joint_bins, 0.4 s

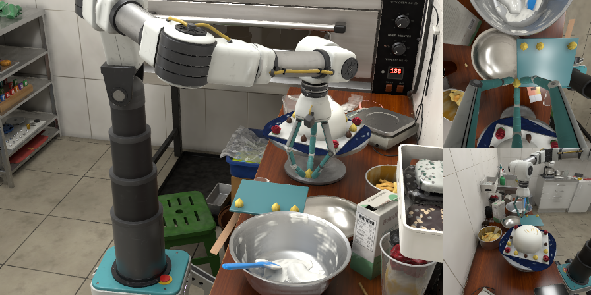R joints 83 54 -96 94 -96 79 78, 515 -245 936, 0 0 -100, -80 60 0, 17, tips 0 -16 199, 12 7 200, -13 7 199. Torso joints 452. Base. Camera 474 -1476 1628, -12 88 -46, 99 13 -1

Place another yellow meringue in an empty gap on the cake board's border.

139 85 130 97 139 139 165 4 128 128 128 128 128 128 128 128 128 129 128 128 128
